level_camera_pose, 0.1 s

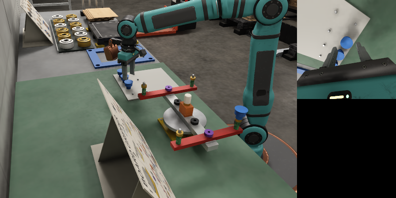R -70 558 1070, 0 100 0, -45 0 -89, 55. Base. Camera 632, 2 54 84, 100 -4 0
R482639518500600500455500411055 B500500500

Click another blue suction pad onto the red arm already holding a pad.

R482640518500600500455500411055
